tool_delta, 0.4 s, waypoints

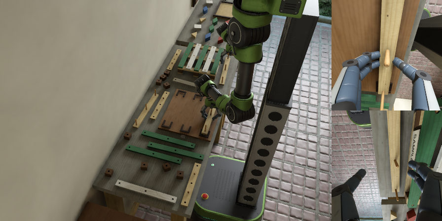R 424 1298 1776, 0 100 0, -96 0 26, 94, tips 0 -56 146, 12 55 146, -12 55 146. L 252 1349 1325, -6 100 -2, 94 5 -33, 25, tips 0 21 144, 12 -21 146, -12 -21 146. Base. Camera 2231, 0 70 71, 100 0 0

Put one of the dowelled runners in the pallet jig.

R500500500500500500501t500500500i500500501m500500501 L499500507500502500485t500472488i500526489m500526489 B500500500
